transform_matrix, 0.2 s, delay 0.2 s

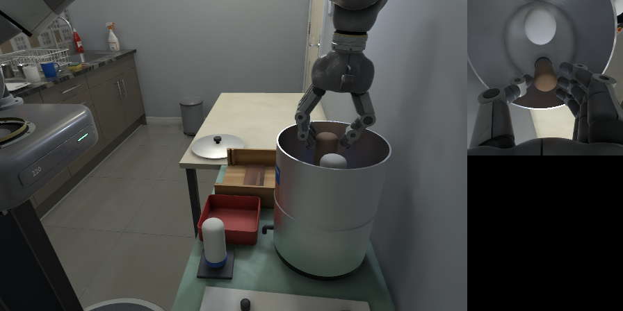R 654 208 278, -7 1 -100, -99 15 7, 49, tips 0 -37 176, 30 35 178, 0 35 178, -30 35 178. Base. Camera 537 -372 547, -14 86 -49, 99 13 -4
matrix: -0.150 -0.986 -0.072 0.654 -0.989 0.150 0.011 0.208 0.000 0.073 -0.997 0.278; gripper: 0.049; thumb: 0.000 -0.037 0.176; index: 0.030 0.035 0.178; middle: 0.000 0.035 0.178; ring: -0.030 0.035 0.178
base: 0.000 0.000 0.000

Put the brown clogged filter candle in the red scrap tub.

matrix: -0.156 -0.985 -0.072 0.656 -0.988 0.156 0.010 0.210 0.001 0.072 -0.997 0.275; gripper: 0.027; thumb: 0.000 -0.014 0.169; index: 0.030 0.023 0.176; middle: 0.000 0.022 0.175; ring: -0.030 0.022 0.176
